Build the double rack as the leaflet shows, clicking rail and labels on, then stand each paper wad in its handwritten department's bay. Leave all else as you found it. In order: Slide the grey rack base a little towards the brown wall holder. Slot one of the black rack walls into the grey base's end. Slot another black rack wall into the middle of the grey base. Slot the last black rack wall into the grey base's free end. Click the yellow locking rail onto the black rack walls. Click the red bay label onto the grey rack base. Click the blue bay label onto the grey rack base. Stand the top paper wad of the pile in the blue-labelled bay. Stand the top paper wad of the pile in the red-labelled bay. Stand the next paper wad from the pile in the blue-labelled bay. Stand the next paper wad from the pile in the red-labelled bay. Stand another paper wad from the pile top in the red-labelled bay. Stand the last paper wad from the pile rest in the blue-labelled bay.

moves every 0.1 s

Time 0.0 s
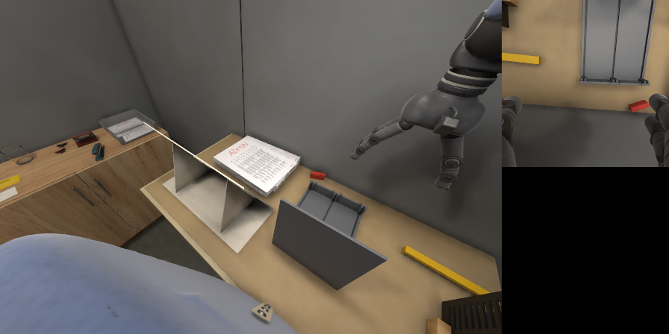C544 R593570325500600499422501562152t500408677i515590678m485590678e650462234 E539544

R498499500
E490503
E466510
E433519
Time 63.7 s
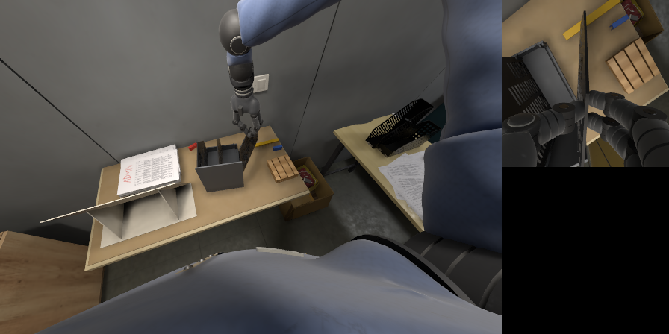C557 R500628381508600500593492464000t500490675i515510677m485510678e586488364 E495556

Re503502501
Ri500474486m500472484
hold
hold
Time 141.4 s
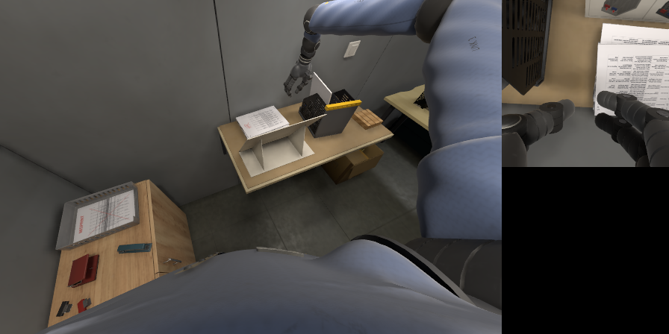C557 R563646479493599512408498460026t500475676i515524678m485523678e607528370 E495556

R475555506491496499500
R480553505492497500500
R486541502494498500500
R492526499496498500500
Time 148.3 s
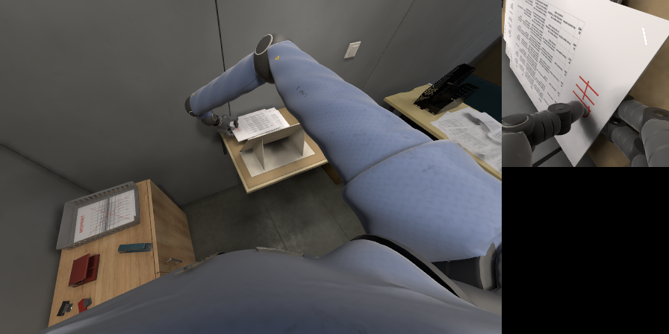C557 R478686449542575551453566442008t500487673i515518676m485516677e519554374 E495556

R498472498
R499454497501502505500e516467505
R500442495505504508500e523458505
R501436495508505510500t500523488i500478491m500473486e527455504
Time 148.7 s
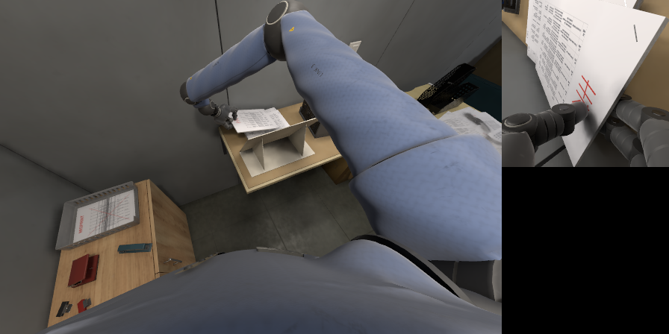C557 R477665447538574555446566448001t500492672i515516676m485514677e525539375 E495556

R503435495510506511500e528457502
R504435497508506513500e537458501
R506438499504506516500e548459500
R509447502498504519500t500525486m500474487e555453496
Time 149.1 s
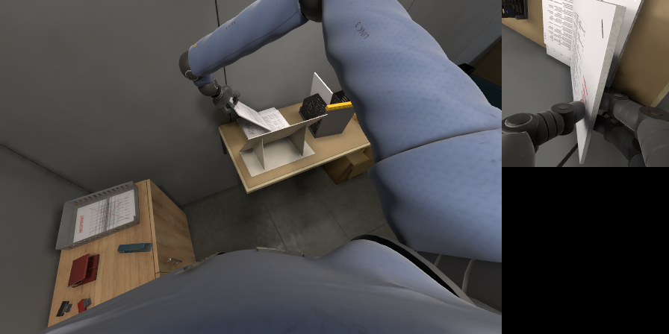C557 R479639447527576559429557459000t500490673i515512675m485512676e542518376 E495556

R510457504493502521500e560456493
R509459504490501522500i500484493e568469492
R506456503488500523500e575484492
R504453502488500524500e576494491
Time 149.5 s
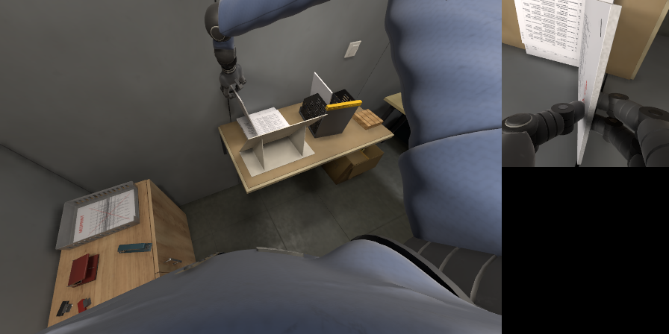C557 R482621448500589546414524454000t500490674i515513675m485511676e570502372 E495556

R508449497490500522500e570496488
R516445492492500518500e565493484
R529448487495501510500t500528484m500478489e557489481
R540453484498502504500e550486478
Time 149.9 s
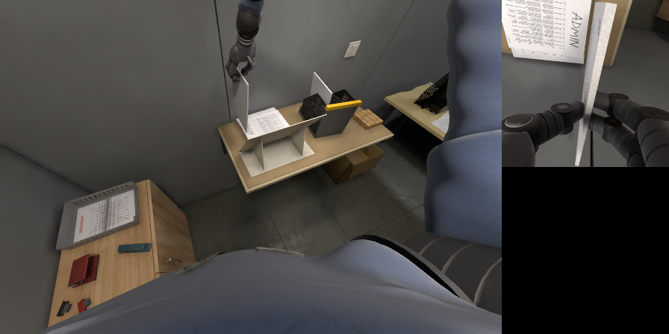C557 R491599444482591538411501455000t500489674i515513675m485510675e598497364 E495556

R547459484499502502500e549486475
R551461487499502501500e548488474
R555464491499502500500e546490473
R556468494499502500500e544494473
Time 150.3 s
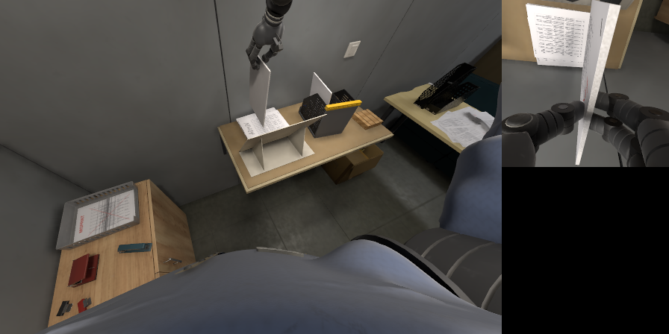C556 R514583439481591538410499457000t500490674i515513675m485511676e620490353 E495556

R557470496499502500500e544497471
R558471495499502500500e542499471
R554472495500502500500e538500472
R548474496500502500500e531498474
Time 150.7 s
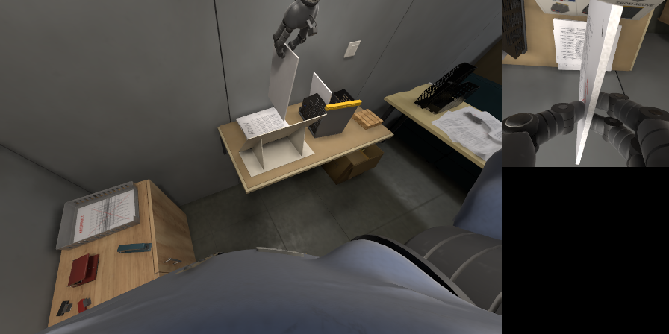C557 R539572437481590538408498460000t500490674i515513675m485511676e638489339 E495556

R548475496499502500500e527493472
R552473496499503500500e528496471
R556471495e530501470
R559471495500502500500t500527484i500483493m500476488e530504471
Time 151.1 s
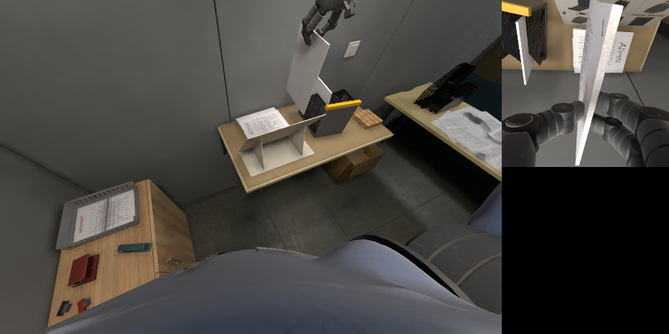C557 R563561436481590538407496463000t500490674i515513675m485511676e651487326 E495556

R559470495500503501500e527504472
R557471495499503500500e522504475
R557475497499503500500e519505478
R559481502e517507481
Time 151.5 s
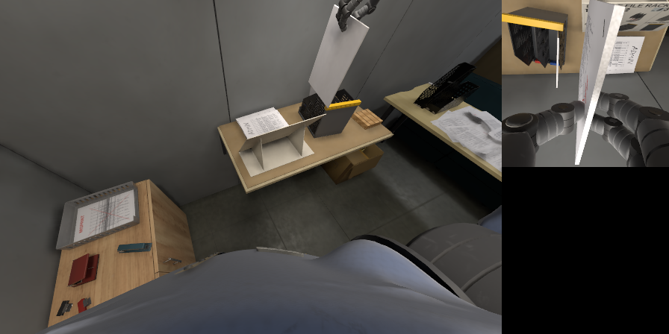C556 R589550435481590538406494467000t500490674i515513676m485511676e662489313 E495556

R560492509500502500500e514510487
R559505516500503500500e511513494
R557515521500503500500e508515501
R553521524500503500500e504515505
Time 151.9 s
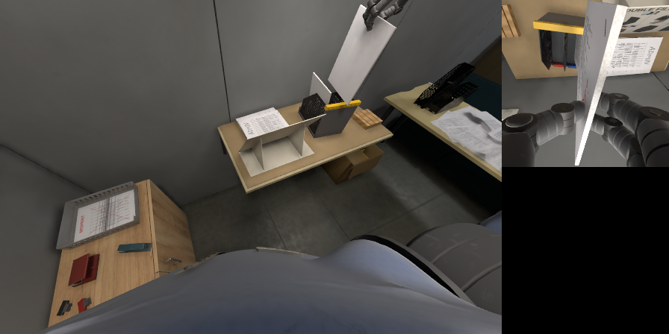C556 R615554444481590538405492470000t500490674i515513676m485511676e667494309 E495556

R550523524500503499500
R546522522500503499500
R537517517
R524510511501502500500
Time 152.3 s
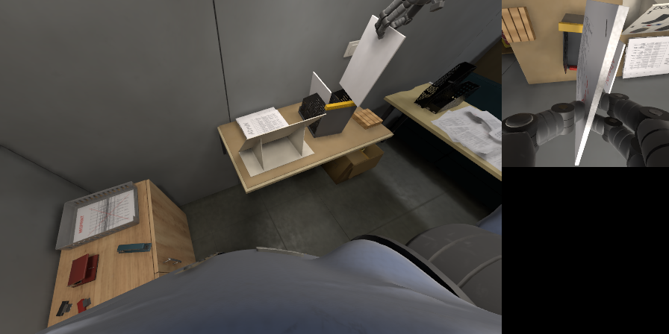C557 R634563453481591538404492473000t500490674i515513676m485511676e667498312 E495556

R512504505
hold
hold
R498497499
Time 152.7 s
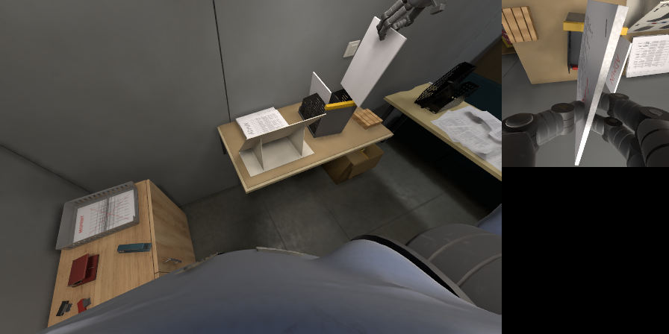C556 R636564454482590539404492473000t500490674i515513676m485511676e668500313 E495556

hold
R497498505
R494498517500499499500
R490497533500498499500
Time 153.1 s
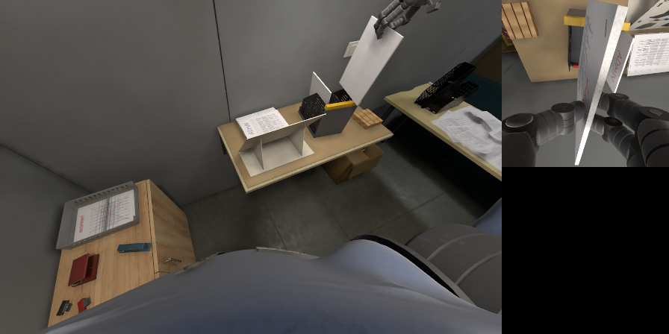C556 R635564460482591538404492472000t500490674i515513676m485511676e664499317 E495556

R485496547500497499500
R484500550501497498500
R487507541501498498500
R493519524501499499500
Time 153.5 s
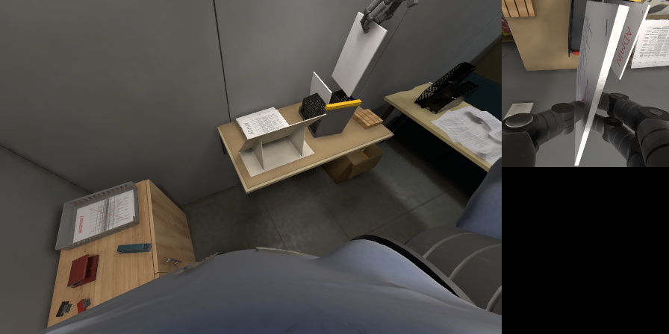C557 R630567479482591537405494468000t500490674i515513676m485511676e648497335 E495556

R498536507e499521512
R502551496e511528504
R503558493e513532503
R501561494501500500500e512533502
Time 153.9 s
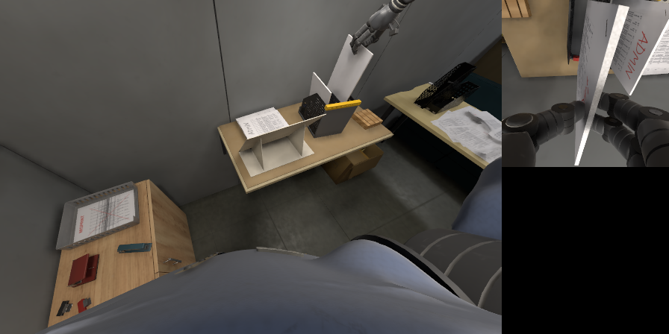C556 R630591480482591537405494468000t500490674i515513676m485511676e650507337 E495556

R498560495e510532503
R498555494e508531503
R500544494e506526502
R503536494e503522504
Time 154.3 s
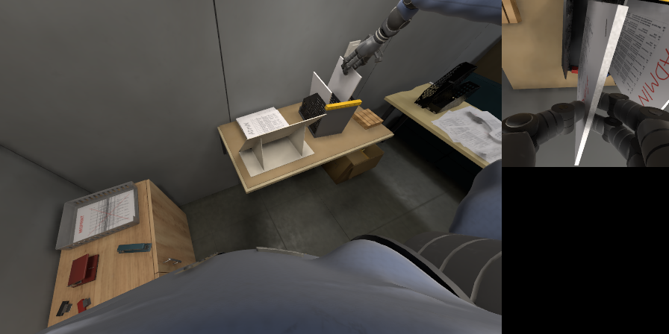C557 R631614479482591537405494468000t500490674i515513676m485511676e655519336 E495556

R503530494
R503528495
R504525496500500501500
R508517499500500503500
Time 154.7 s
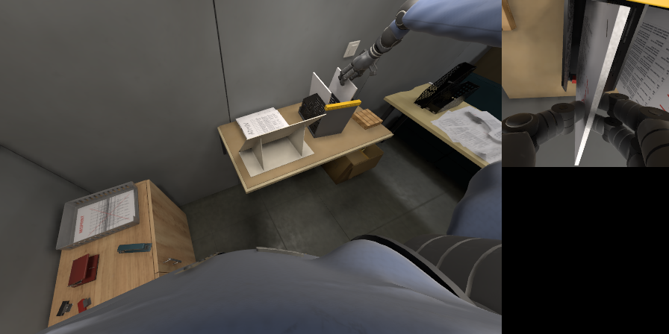C557 R633627478480591537406493468000t500490674i515513676m485511676e657526337 E495556

R515507501499500506500
R519504501498500508500t500515493i500491497m500486494
R518505502498500507500t500501500i500499500m500498500
R513505501499500505500t500498500i500501500m500501500
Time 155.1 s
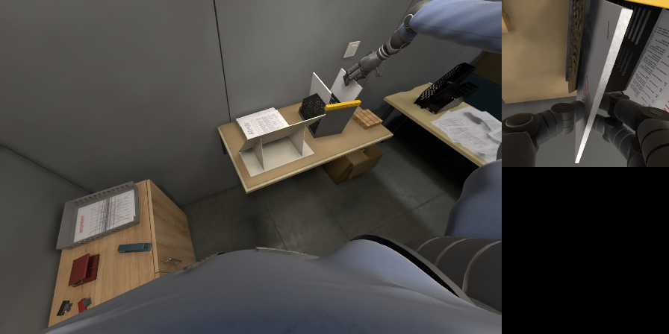C556 R640628480471589535407482468002t500489674i515515676m485512677e656530339 E495556

R506504499i500501500m500501500
hold
hold
hold
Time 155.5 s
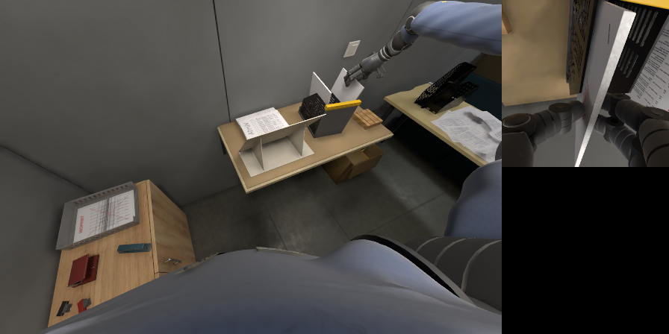C557 R641630480470589535407481468005t500487674i515515676m485513677e656531338 E495556

hold
hold
R498497498m500499499
hold
R498497498
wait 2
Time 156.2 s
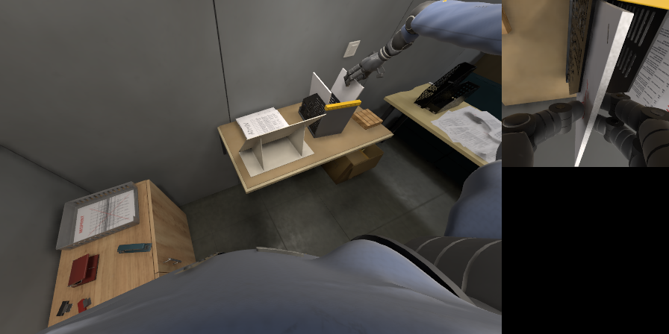C557 R641629480470589535407481468005t500487674i515515676m485513676e656531338 E495556

R498489498t500502500
R498479498t500496500i500504500m500504500
R498468498499500500500t500490501i500508501m500510501
R495460497t500487501i500509501m500511501e488482508
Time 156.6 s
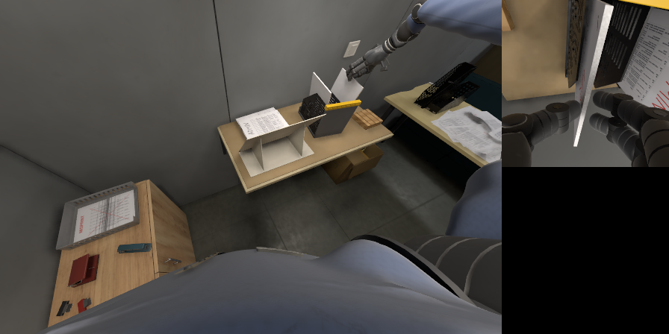C557 R640619480470589535407481468015t500481675i515520677m485518677e656527338 E495556

R481456497498500499500t500491502i500505502m500507502e485476509
R465458496497499497500t500496501m500503501
R451472495495498496500
R443488494495498496500
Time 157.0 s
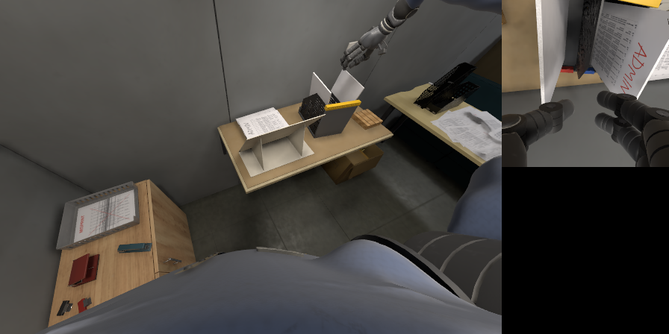C556 R624605478473592530407483468026t500475676i515524678m485523678e651516340 E495556

R439500495495499497500
R438505494495499497500e473497522
R437507493495498497500e470496523
R437506493495498497500e467497524
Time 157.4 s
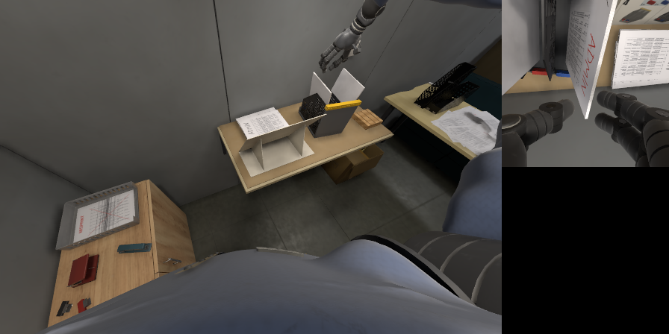C557 R598608476478595523407486467026t500475676i515524678m485523678e642513347 E495556

R437506493495498497500e465499525
R438510493495498497500e463503526
R444521494494498497500e461507526
R450533494494498496500e459515528
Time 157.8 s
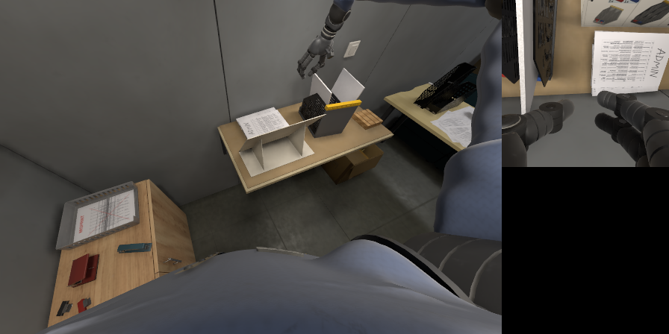C557 R573616474482597514407488465026t500475676i515524678m485523678e627512357 E495556

R464545496495498496500e464524526
R477555497495499497500e468531524
R486558497495499497500e469533522
R489558497496498497500
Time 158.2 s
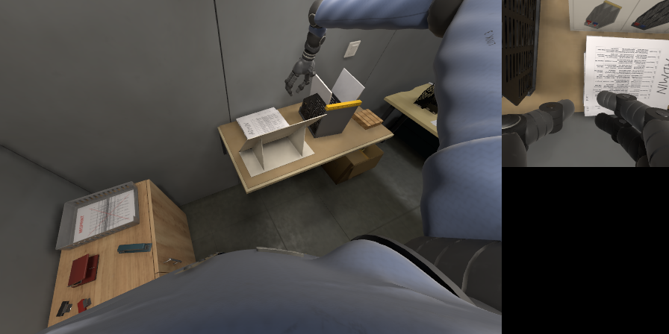C557 R563641472487599506407490464026t500475676i515524678m485523678e614523366 E495556

R489558497496498497500
R488558497496499497500
R489554498496499497500
R491547498497499497500
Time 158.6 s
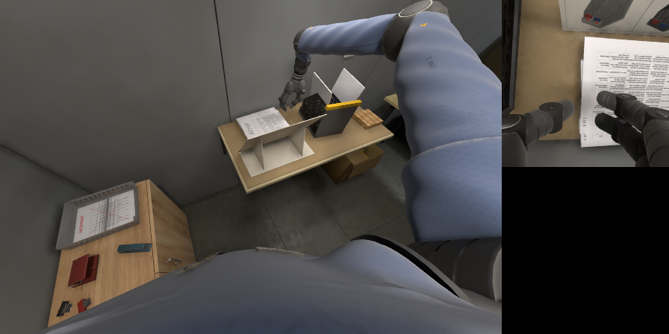C557 R559666472491600498408491463026t500475676i515524678m485523678e601539373 E495556

R493533498498499498500e471526510
R496519498
R498505498
hold
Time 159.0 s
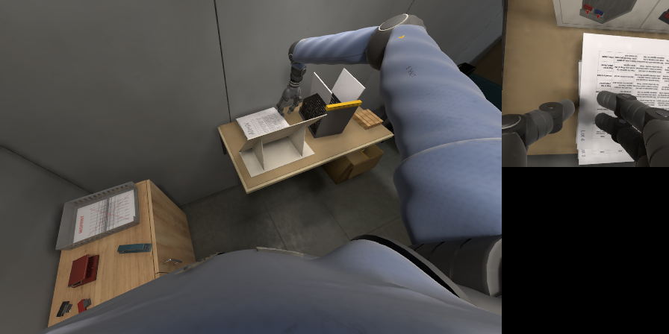C557 R558674472493600497408492462026t500475676i515524678m485523678e595545375 E495556

R499498498
hold
hold
hold
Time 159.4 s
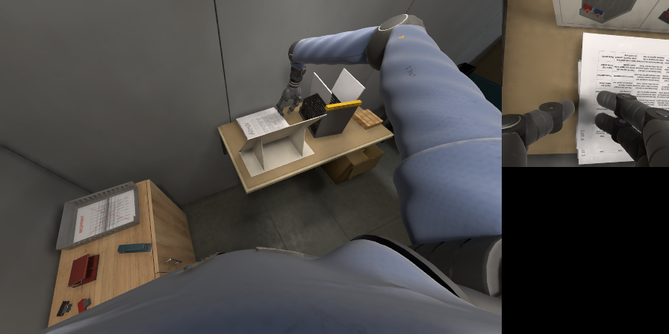C557 R558674472493600497408492462026t500475676i515524678m485523678e595545375 E495556

R500499498
R500499498
hold
R499498499
hold
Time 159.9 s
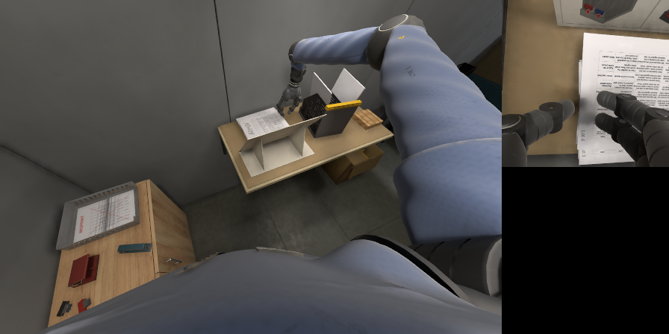C557 R558674472492600497408492462026t500475676i515524678m485523678e594545375 E495556

hold
R494509496
R490520494
R491523495
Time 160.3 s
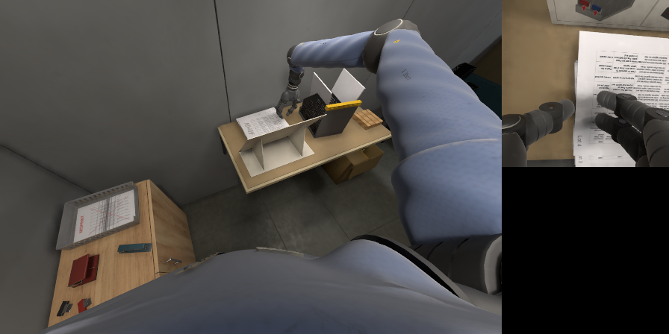C557 R556679471492600497408492462026t500475676i515524678m485523678e593549376 E495556

R493519496
R490512494
R484504492
R478501489
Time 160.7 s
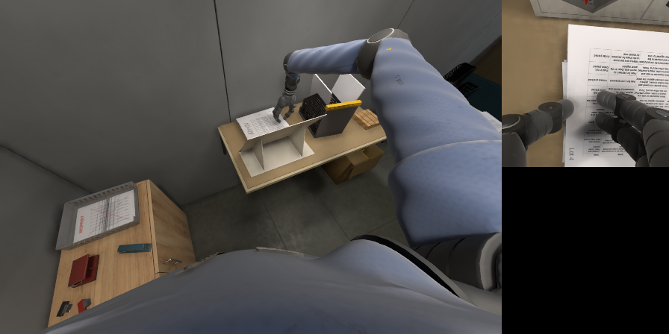C557 R552685469493600497408492462027t500474676i515523678m485523678e592552376 E495556

R474501488
R473502488499500500500t500502501
R473502488
R473502487e488503502
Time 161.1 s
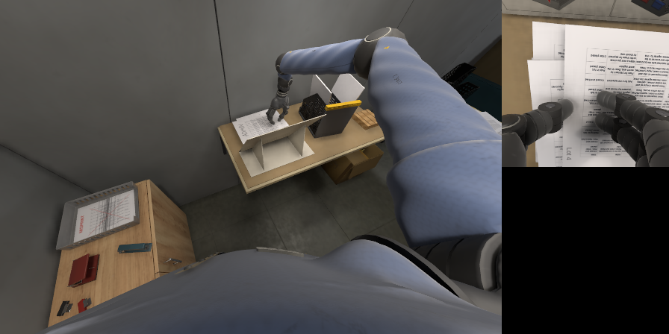C557 R541685466494600497408493462028t500473677i515523678m485523678e589552377 E495556

R475501488t500503500
R484494491
R491486494t500499500i500505500m500504500
R483482492500499500500t500496499m500505500
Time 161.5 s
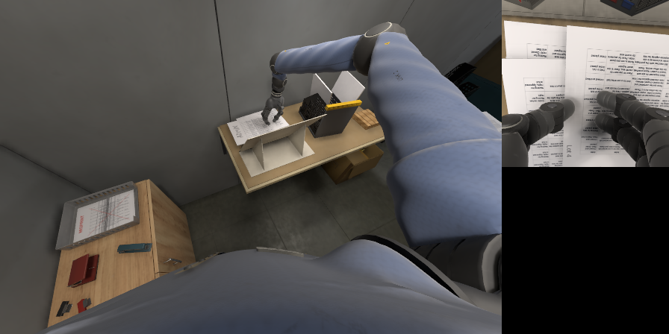C557 R534682462494600497408493462026t500475677i515524678m485524678e589549377 E495556

R467483486502498498500
R452487481505495493500
R444491479508493488500t500498500i500501500e455488507
R439494477509491485500e443486507
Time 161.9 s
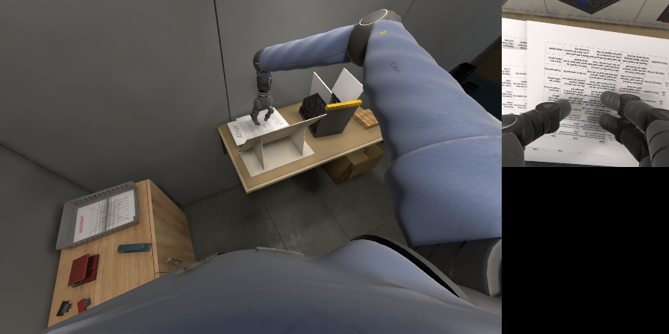C557 R515677455503600504410505456035t500471676i515528678m485528678e578542378 E495556

R440494477510491485500e437489505
R441494478510491485500e432493502
R443496478510491485500e425500499
R443496478510490485500e423500494
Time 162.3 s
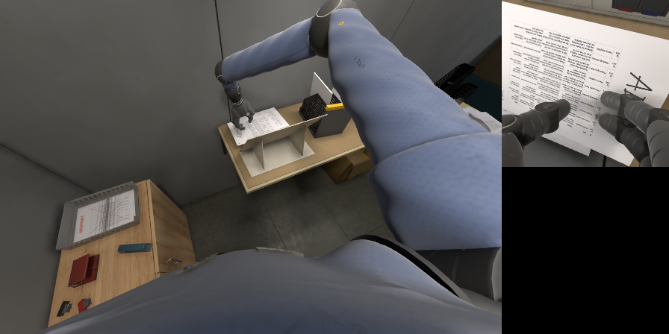C557 R491676447524595521422532447036t500470676i515528678m485528678e550539379 E495556

R445496479510491486500e425509491
R447500479509491486500e426516487
R453505481509492486500e429520483
R468519486508493488500e444534485
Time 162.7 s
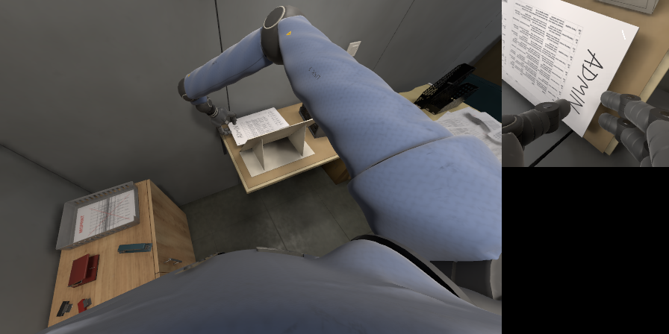C557 R470676439538584538438554443036t500470676i515528678m485528678e520542374 E495556

R485530493507494491500
R496529497505496494500
R501519499503498497500
R502509499501499499500
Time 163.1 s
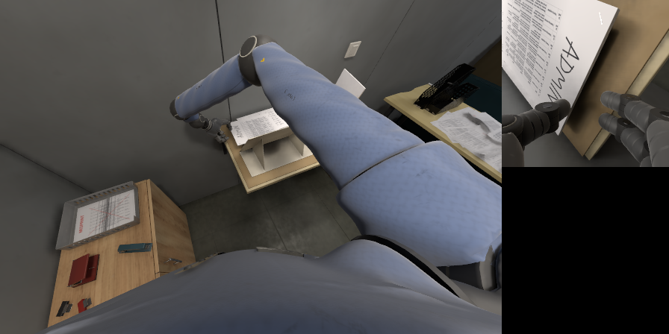C557 R466687438544577547448564444036t500470676i515528678m485528678e509554370 E495556

hold
hold
hold
hold
hold
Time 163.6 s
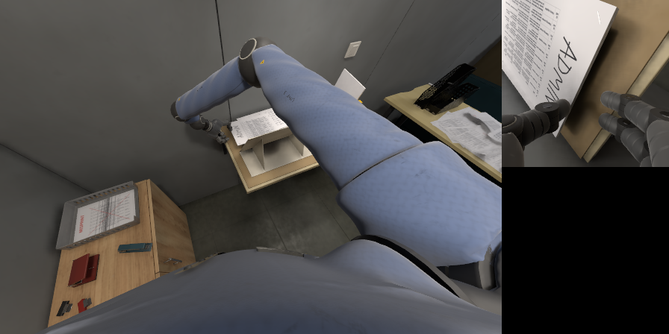C557 R466688438544577547448564444036t500470676i515528678m485528678e509554370 E495556

hold
R501499499
hold
hold
hold
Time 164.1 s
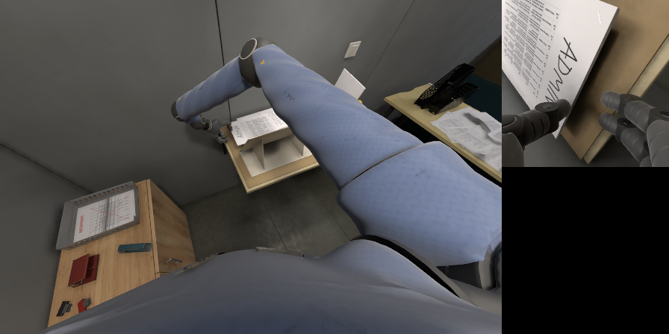C557 R466688438544577547448564444036t500470676i515528678m485528678e509554370 E495556

R509501504
R519503509
R523502510500501500500
R523500508t500504500i500495500m500496500
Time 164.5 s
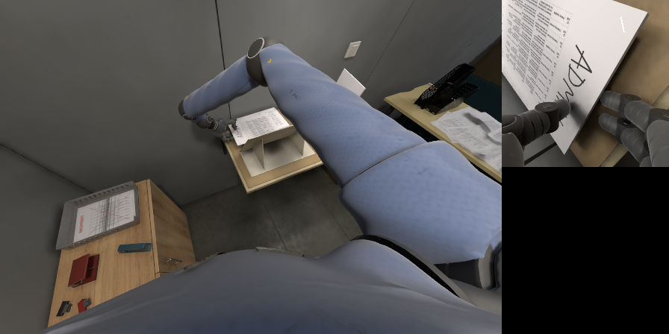C557 R474689442544577546448564444036t500470676i515528678m485528678e514555372 E495556

R520498507t500505500i500494500m500495500
R515498505
R508498502t500505500i500494500m500495500
Rt500505500i500499499m500495500
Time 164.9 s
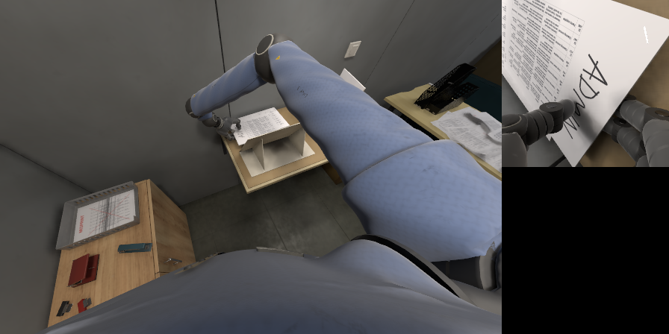C557 R480689444544577547447564444024t500476676i515523679m485523678e519554374 E495556

Rm500495500
Rt500505500m500495500
Rt500505500m500495500
Rt500506498i500495499m500496498
Rt500518492i500484495m500486494
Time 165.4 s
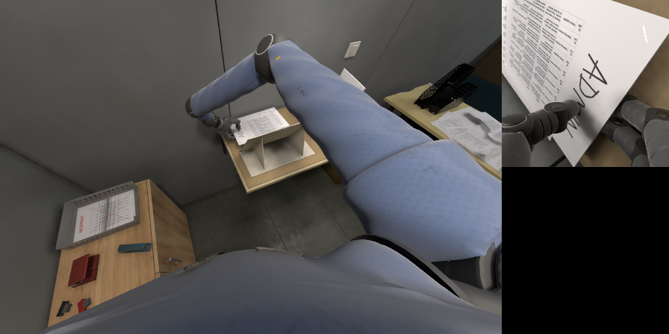C557 R480689444544577547448564444018t500480677i515523678m485519679e519554374 E495556

Rt500529484i500475490m500476489
Rt500530483i500474489m500474488
Rt500530484i500475490m500473488
R499498499t500528485
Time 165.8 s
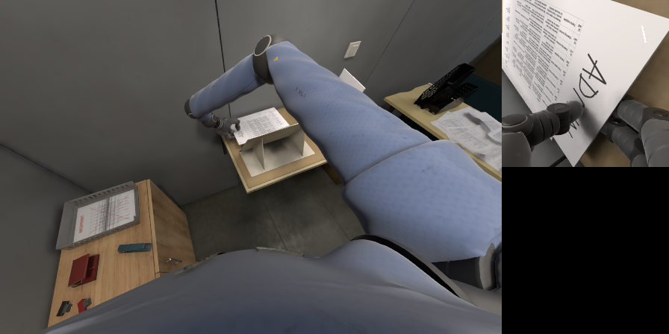C557 R480688444545575548449566445009t500485673i515518676m485516677e518554374 E495556

R499486499t500527486
R500471499499500502500e510478504
R507455500502501504500e520464506
R516444502505503507500e534455508
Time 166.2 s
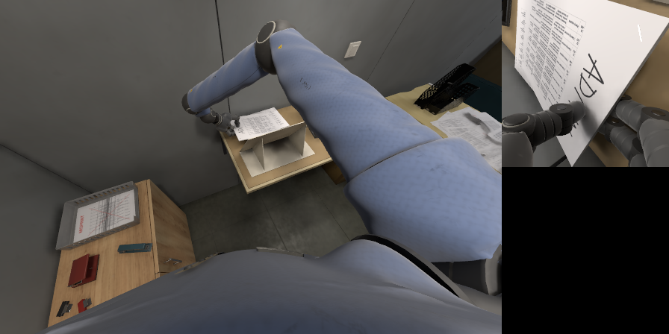C557 R481677444545574550447567448003t500490672i515516676m485514677e522544374 E495556

R524441504507505508500t500523488i500477490m500474487e543455507
R529441506509506509500e546458505
R533444508508506510500e551460503
R534447510506505511500t500525487e556458499
